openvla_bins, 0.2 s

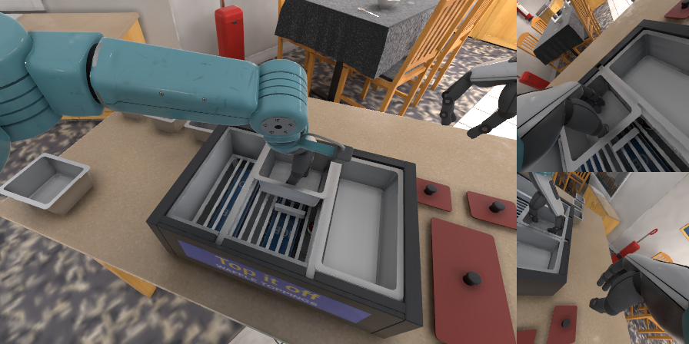R 350 -83 422, 0 64 77, -58 -63 52, 27, tips 15 26 125, 21 68 125, 4 67 125. L 74 22 476, -3 81 59, -39 53 -75, 36, tips 5 -37 122, 21 -93 125, 4 -84 127. Base. Head 0 50. Camera 457, 0 -64 -77

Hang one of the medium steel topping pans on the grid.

128 128 128 128 128 128 70 128 128 128 128 128 128 128 128 128 128 126 130 129 130 131 91 130 118 128 128 130 128 128 138 128 128 128 128 128 128
